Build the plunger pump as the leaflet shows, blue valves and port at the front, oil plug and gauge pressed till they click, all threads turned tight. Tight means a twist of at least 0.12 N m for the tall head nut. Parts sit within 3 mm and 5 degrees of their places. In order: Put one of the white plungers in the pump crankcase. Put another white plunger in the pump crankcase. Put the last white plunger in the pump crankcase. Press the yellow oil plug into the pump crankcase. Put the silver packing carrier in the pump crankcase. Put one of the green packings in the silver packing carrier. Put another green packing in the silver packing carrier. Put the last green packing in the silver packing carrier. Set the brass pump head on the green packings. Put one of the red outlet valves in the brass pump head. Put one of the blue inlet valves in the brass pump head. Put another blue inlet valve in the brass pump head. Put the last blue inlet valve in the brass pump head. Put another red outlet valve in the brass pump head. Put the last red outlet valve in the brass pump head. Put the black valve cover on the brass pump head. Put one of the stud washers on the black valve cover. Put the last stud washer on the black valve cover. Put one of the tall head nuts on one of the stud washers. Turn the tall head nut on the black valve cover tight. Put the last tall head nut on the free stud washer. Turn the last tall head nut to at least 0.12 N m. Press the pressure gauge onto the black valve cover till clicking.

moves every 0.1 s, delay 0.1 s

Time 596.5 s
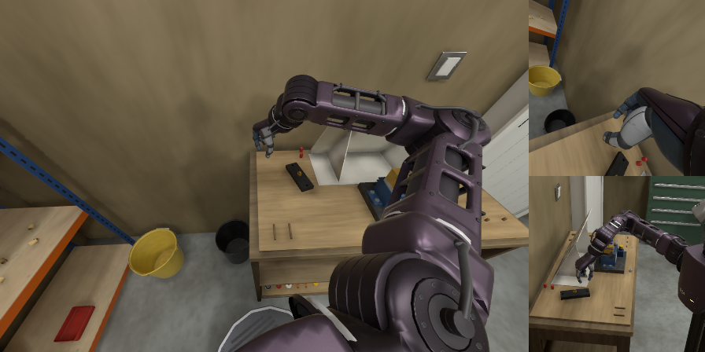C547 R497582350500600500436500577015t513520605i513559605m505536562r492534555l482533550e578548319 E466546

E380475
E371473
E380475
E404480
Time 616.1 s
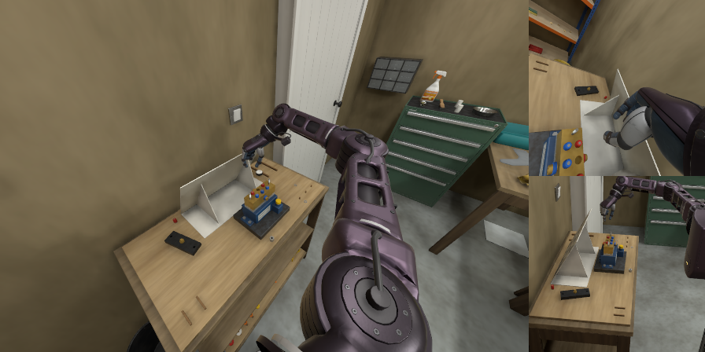C540 R488596380490599498402489483014t513521604i513558605m505537562r492533555l482533550e553558334 E451539

hold
hold
hold
R500499498
Rt500499500i500501500
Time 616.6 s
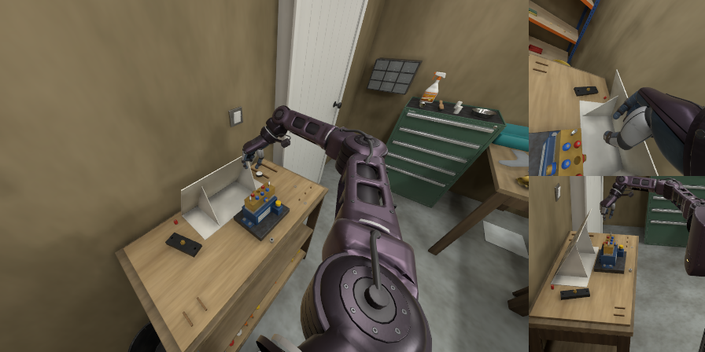C540 R488597380490599498402489483014t513521604i513558605m505537562r492533555l482533550e553557334 E451539

R493498498501502500500
R483497497502504500500
R470496495503508500500
R458495493505511500500
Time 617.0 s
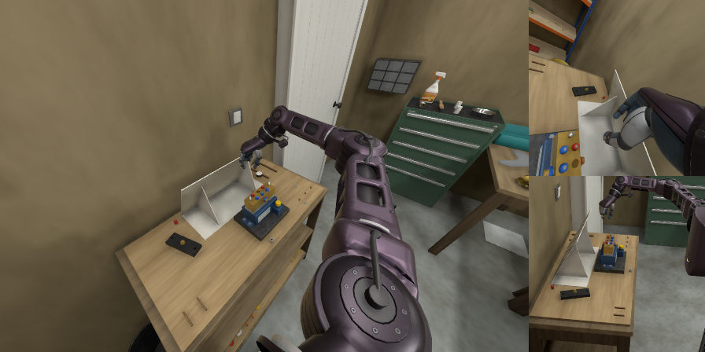C540 R483596380490599500401490487015t513520604i513559605m505537562r492533555l482533550e552557335 E451539

R449493492506513500500
R444493492506515501500
R442494492506516501500
R442495492506516500500e465491509
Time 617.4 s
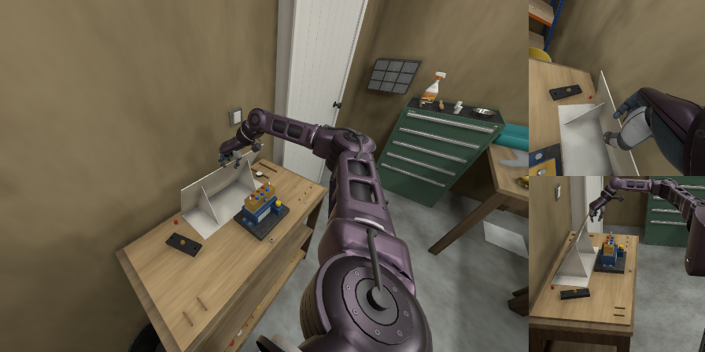C540 R466595378491599508401490502016t513520604i513559605m505537562r492533555l482533550e547556337 E451539

R442497492506515500500e459487508
R441500492507515500500
R444506493507515499500
R446513493506515499500
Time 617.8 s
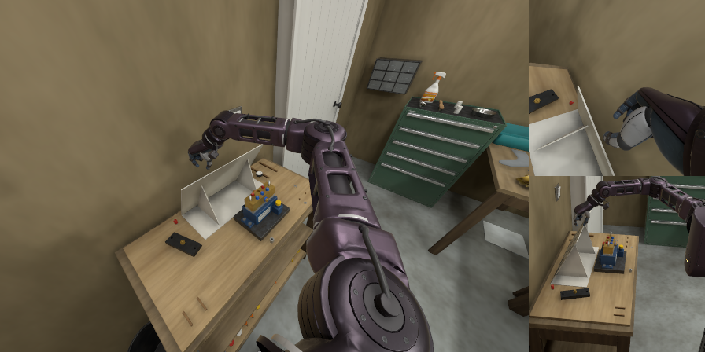C540 R442593375494598518403490523016t513520604i513559605m505537562r492533555l482533550e530551340 E451539

R450523493506516498500
R453532494507517497500
R456537494507516497500
R457539494506516498500
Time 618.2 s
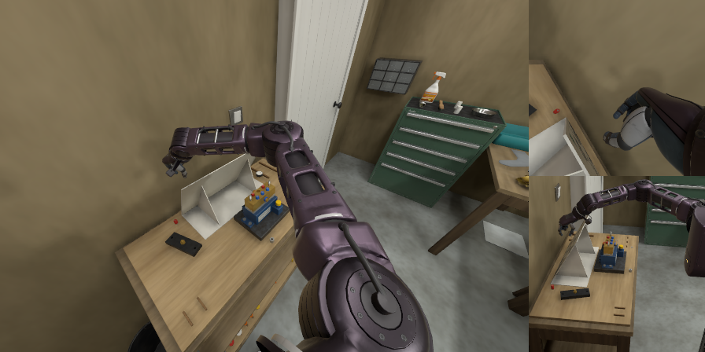C540 R420604373503596527412490546016t513520604i513559605m505537562r492533555l482533550e502554337 E451539

R461538495506515498500
R464535495506514497500
R472527496505511498500
R482518497503508499500
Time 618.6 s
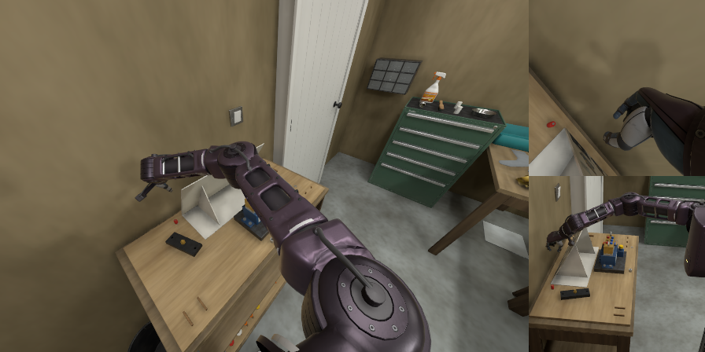C540 R406617371511594531421489560016t513520604i513559605m505537562r492533555l482533550e484562330 E451539

R491510499502504499500
R497504499
R499501499501501500500
hold
